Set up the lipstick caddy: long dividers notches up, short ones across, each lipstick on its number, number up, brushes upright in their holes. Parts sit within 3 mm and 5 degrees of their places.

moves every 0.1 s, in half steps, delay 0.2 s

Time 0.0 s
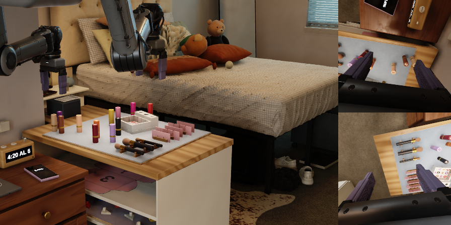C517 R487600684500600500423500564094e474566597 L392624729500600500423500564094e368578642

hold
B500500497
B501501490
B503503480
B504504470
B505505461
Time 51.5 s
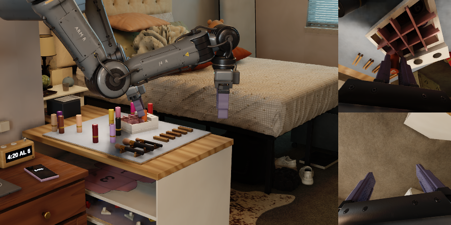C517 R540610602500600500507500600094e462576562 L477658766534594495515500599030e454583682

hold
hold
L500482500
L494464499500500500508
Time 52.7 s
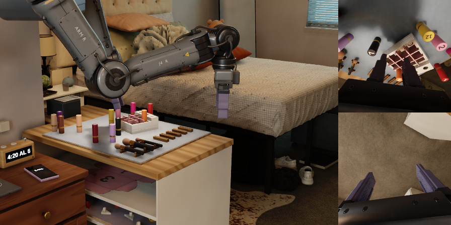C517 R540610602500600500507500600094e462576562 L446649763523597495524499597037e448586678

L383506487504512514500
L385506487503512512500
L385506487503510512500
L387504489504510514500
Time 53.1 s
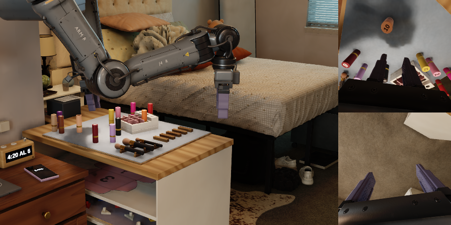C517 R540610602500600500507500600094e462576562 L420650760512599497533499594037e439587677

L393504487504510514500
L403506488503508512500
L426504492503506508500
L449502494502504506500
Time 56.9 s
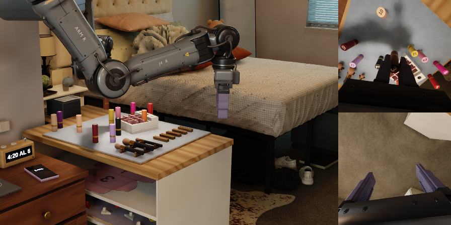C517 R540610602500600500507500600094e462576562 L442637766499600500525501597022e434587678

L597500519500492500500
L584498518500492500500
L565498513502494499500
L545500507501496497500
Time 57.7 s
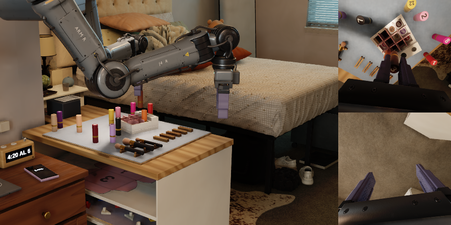C517 R540610602500600500507500600094e462576562 L472637772500600500515500599022e439585689

L500518500
L500536500
L499546498
L497548499
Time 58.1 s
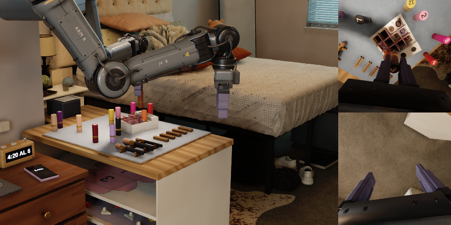C517 R540610602500600500507500600094e462576562 L472639772500600500516500599022e438585689

L498544501
L500538500
L502536499
L500534500
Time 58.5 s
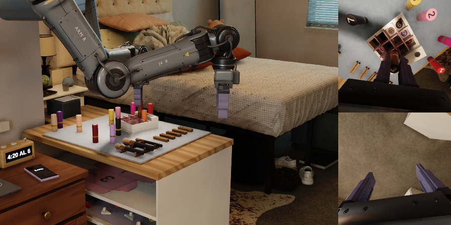C517 R540610602500600500507500600094e462576562 L472649772500600500515500599022e437585690

L500524500
L500516500500500500510
L500508500500500500507
hold
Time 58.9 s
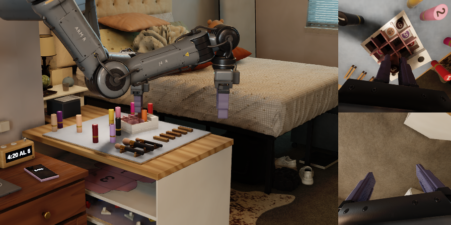C517 R540610602500600500507500600094e462576562 L472656772500600500515500599022e436585691

hold
L500500500
hold
hold
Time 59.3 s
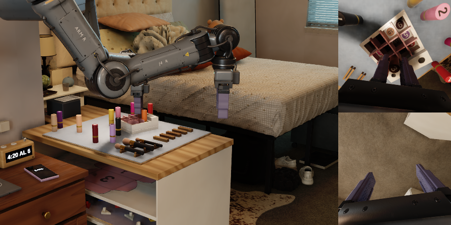C517 R540610602500600500507500600094e462576562 L472656772500600500515500599029e436585691

hold
hold
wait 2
L500486500
L497470502500498500508
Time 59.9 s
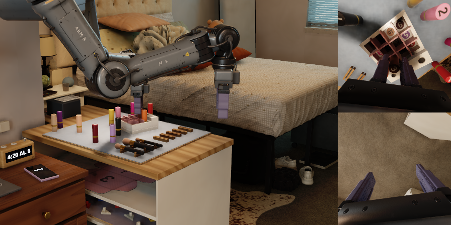C517 R540610602500600500507500600094e462576562 L472656772500600500515500599029e436585691

L486462511500492500500
L472464520500484500500
L459480528500466500500
L450498534500450500500
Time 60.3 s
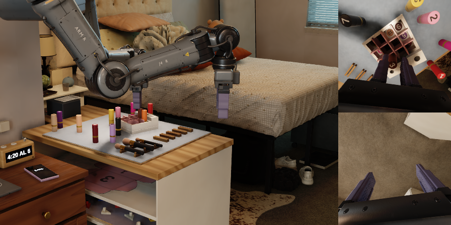C517 R540610602500600500507500600094e462576562 L469649775500600500509500600032e436585691

L442508539500442500500
L437510542501442502500
L439510541501446502500
L445508537500452500500
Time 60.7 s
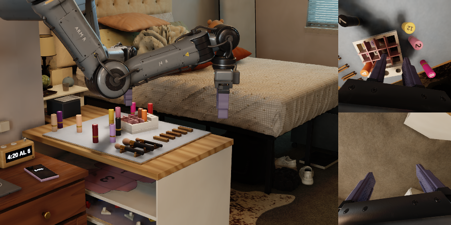C517 R540610602500600500507500600094e462576562 L457650783500600500468500595037e435584695

L460506527500464500500
L473504517501478502500
L486502509501490502500
L497500502500496500500
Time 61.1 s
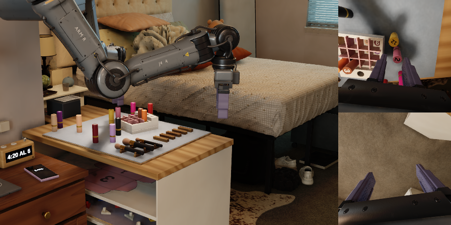C517 R540610602500600500507500600094e462576562 L447651789500600500443500582037e434582700

hold
hold
L499520498
L499538498
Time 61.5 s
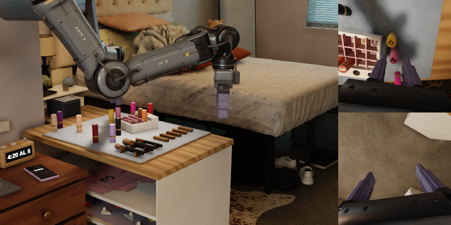C517 R540610602500600500507500600094e462576562 L447651789500600500442500581037e434582701

L500540500
L501532502500502500477
L500520500
hold
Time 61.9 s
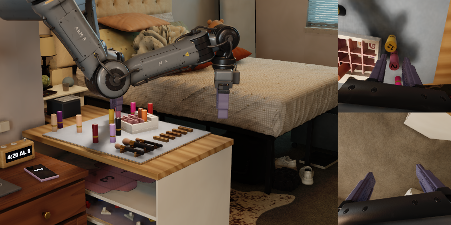C517 R540610602500600500507500600094e462576562 L447659789500600500442500582037e434581703

hold
hold
hold
L500496500
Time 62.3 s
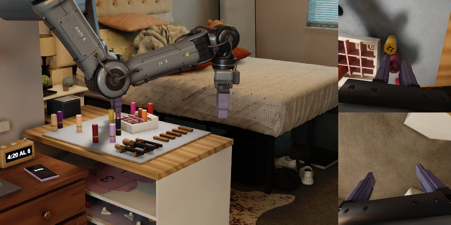C517 R540610602500600500507500600094e462576562 L447660789500600500443500582022e434581703

L500482500
L504464500
L518440491
L531426485500504500500
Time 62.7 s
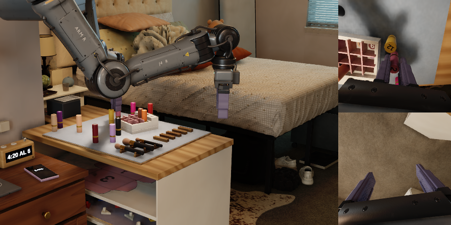C517 R540610602500600500507500600094e462576562 L447656789500600500443500582022e434582701

L538438481500524500500
L537456479498544501500
L540468477498558501500
L543474478499562498500
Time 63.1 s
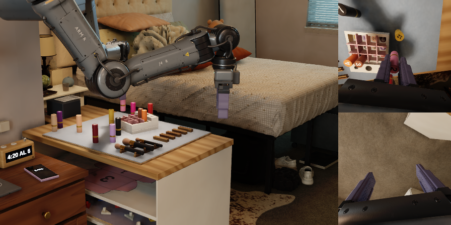C517 R540610602500600500507500600094e462576562 L454643785499600500458500591022e435583697

L546478476499560498500
L544482477500554500500
L538488481500542500500
L526492486500530500500
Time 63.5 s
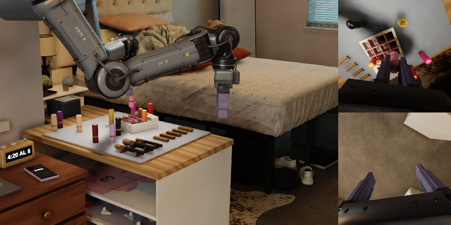C517 R540610602500600500507500600094e462576562 L464638780500600500502500600022e437584694

L514496491500516500500
L503500498
hold
hold
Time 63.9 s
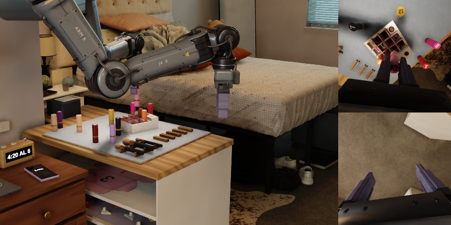C517 R540610602500600500507500600094e462576562 L468637778500600500516500599022e438584693

L500518500
L500536500499500498500
L500546500
L500548500
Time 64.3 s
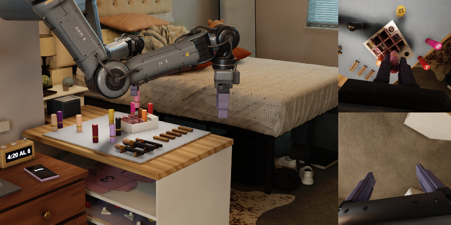C517 R540610602500600500507500600094e462576562 L468641778500600500516500599022e438584693

L500544500
L500538500
L500534500
L500532500
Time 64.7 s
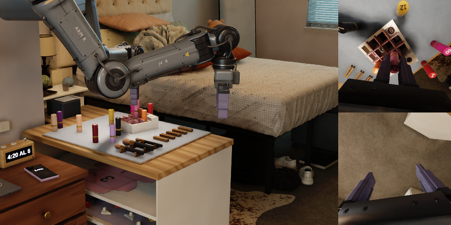C517 R540610602500600500507500600094e462576562 L468650778500600500516500599022e437584694

L500526500
L500518500500500500510
L500510500500500500507
hold
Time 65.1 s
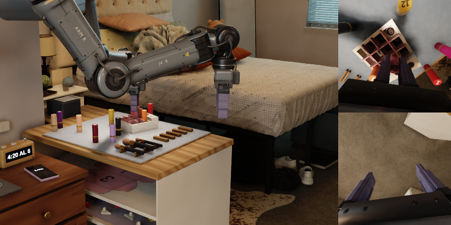C517 R540610602500600500507500600094e462576562 L468656778500600500516500599022e436584696

hold
hold
hold
hold
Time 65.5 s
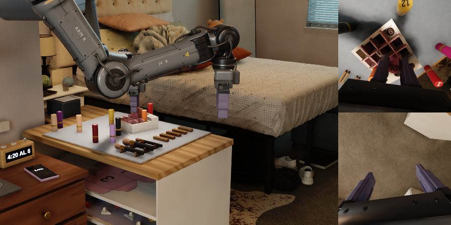C517 R540610602500600500507500600094e462576562 L468657778500600500516500599029e436584696

hold
L500480500
L502462503499498498508
L512458523499488491500
L524464549501476483500
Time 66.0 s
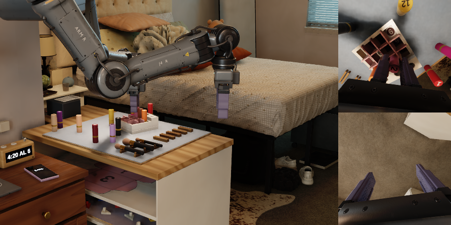C517 R540610602500600500507500600094e462576562 L468654778501600500516500599029e437584695

L539476577503460475500
L548488595505450466500
L548496591505448464500e555464553
L538500575503452467500
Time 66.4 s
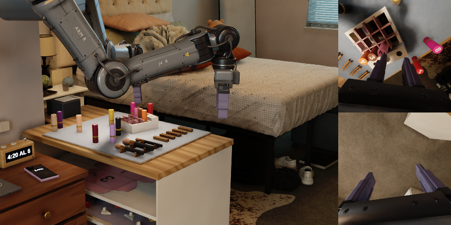C517 R540610602500600500507500600094e462576562 L474647791516599503493498600037e446579704

L526512552503470482500
L514520534
L505516516
hold
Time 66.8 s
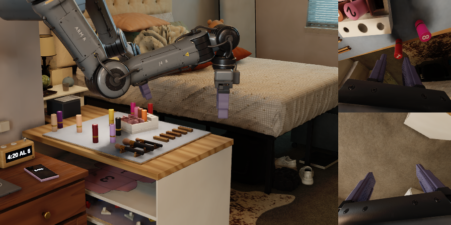C517 R540610602500600500507500600094e462576562 L482649806532594512465501594037e451572714

L500502500
hold
L500502500
L500514500
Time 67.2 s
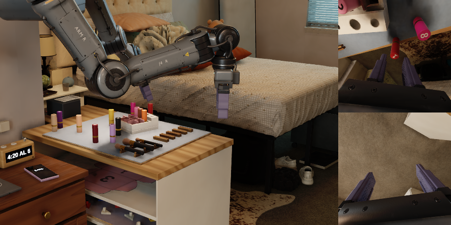C517 R540610602500600500507500600094e462576562 L482650807532594512465500594037e451571715

L500528500
L500534500
L500536500
L500532500
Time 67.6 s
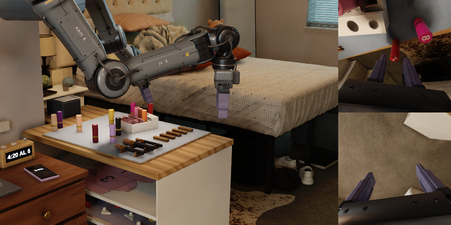C517 R540610602500600500507500600094e462576562 L482654807532594512465500594037e450570717

L499526498500500500477
L500514500
L500504500
hold
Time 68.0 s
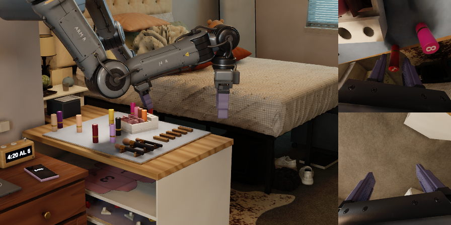C517 R540610602500600500507500600094e462576562 L482661807532594512465500594037e449567721

hold
hold
L500498500
L500482500
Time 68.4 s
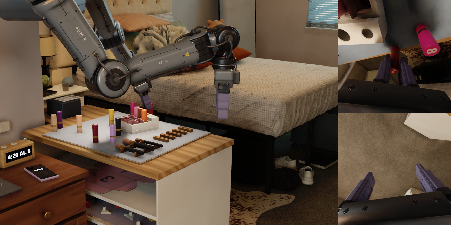C517 R540610602500600500507500600094e462576562 L482661807532594512465500594022e449567721

L498462497
L489442486
L476428470499504498500
L463432452499524498500
